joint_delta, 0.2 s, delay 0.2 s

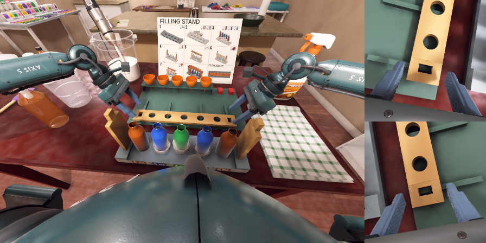R joints 100 57 -102 108 -67 64 -45, 440 -164 62, 0 47 -88, 100 0 0, 63. L joints 96 65 -98 105 -65 70 -54, 440 221 62, -1 -48 -88, -100 0 1, 63. Torso joints 369. Base. Head 5 50. Camera 106 7 392, 64 6 -76, 9 -100 0

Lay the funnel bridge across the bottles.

R467501489502475469491500 L464501490500481464485500 B500500500
